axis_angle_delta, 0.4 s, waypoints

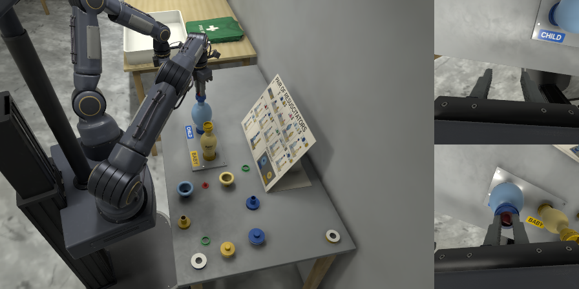R 493 210 956, 0 0 -100, 27 -96 0, 18. L 402 380 942, 0 0 -100, -17 -98 0, 48. Base. Camera 94 -796 1749, 30 63 -72, 90 -44 -1

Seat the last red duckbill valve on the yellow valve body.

right position: 0.0 -0.1 1.1; rotation: 0.49 -0.87 -0.09 0.1; gripper: 2.7
left position: 0.0 0.0 0.0
base: 0.0 0.0 0.0
